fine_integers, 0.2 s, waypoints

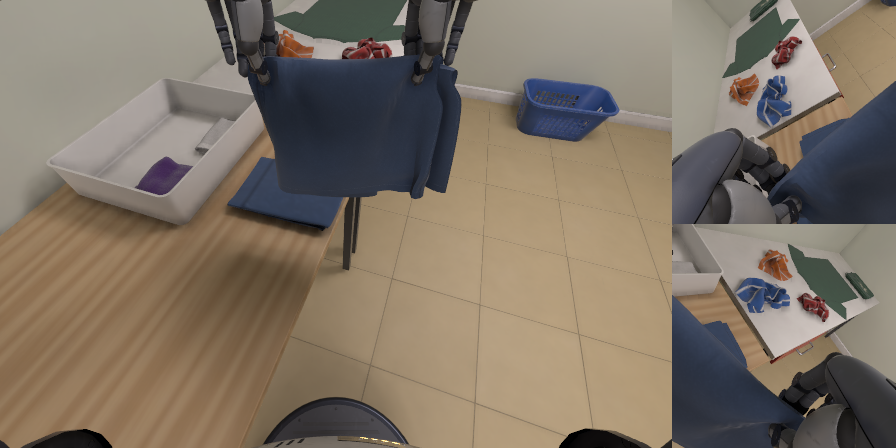R 510 -107 1202, 0 -1 -100, 99 14 0, 3, tips 17 44 121, 20 62 125, 4 62 125, -13 58 122, -27 58 109. L 510 96 1203, 0 1 -100, -99 13 0, 4, tips 19 -44 122, 22 -64 126, 4 -62 125, -13 -57 122, -27 -59 109. Base. Head 0 53. Camera 125 0 1390, 61 0 -80, 0 -100 0
51041,-10670,120200,20529,23746,-76,269,1685,4426,12144,2050,6225,12544,402,6164,12459,-1308,5784,12173,-2736,5819,10935,51037,9550,120280,-20714,23564,85,357,1934,-4420,12153,2189,-6362,12589,425,-6192,12473,-1251,-5730,12169,-2718,-5899,10936,0,0,0,-11,9200

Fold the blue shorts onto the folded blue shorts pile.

50986,-10671,120255,20530,23729,-78,0,1909,6446,11110,2028,4487,11899,389,5482,12163,-1289,5719,12167,-2701,5894,10936,50999,9633,120351,-20708,23567,63,0,1850,-6496,11091,2010,-4542,11954,456,-5512,12186,-1251,-5630,12169,-2708,-5943,10938,-20,1,-1247,-11,9221
